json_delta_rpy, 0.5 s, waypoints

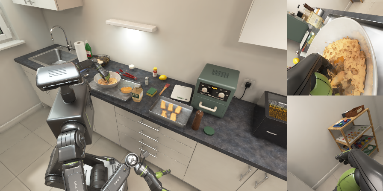R 486 -419 111, 90 -4 -43, -4 -100 0, 96, tips 15 -12 123, 21 106 124, 4 106 126, -13 107 121, -27 101 104. L 167 668 29, 20 16 -97, -66 75 -1, 19, tips 15 -23 124, 15 -72 125, 6 -43 74, -10 -40 66, -21 -39 59. Base. Camera 290 -697 911, 15 76 -63, 98 -18 1

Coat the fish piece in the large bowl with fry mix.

{"right": {"position": {"x": 0.0, "y": 0.2, "z": 0.1}, "thumb": {"thumb_x": -0.2, "thumb_y": -0.6, "thumb_z": 0.2}, "index": {"index_x": -0.1, "index_y": 0.1, "index_z": 0.1}, "middle": {"middle_x": 0.0, "middle_y": 0.2, "middle_z": 0.0}, "ring": {"ring_x": 0.1, "ring_y": -0.9, "ring_z": 0.0}, "little": {"little_x": -0.8, "little_y": 3.1, "little_z": -1.9}}, "left": {"position": {"x": -9.1, "y": -6.2, "z": -1.6}, "rotation": {"roll": -1.2, "pitch": 1.0, "yaw": -0.1}, "grip": 0.23, "thumb": {"thumb_x": -0.2, "thumb_y": 2.2, "thumb_z": 0.2}, "index": {"index_x": -0.1, "index_y": 0.0, "index_z": 0.0}, "middle": {"middle_x": 0.0, "middle_y": -0.1, "middle_z": 0.2}, "ring": {"ring_x": -0.1, "ring_y": 0.1, "ring_z": 0.1}, "little": {"little_x": -0.4, "little_y": -0.3, "little_z": -0.8}}}
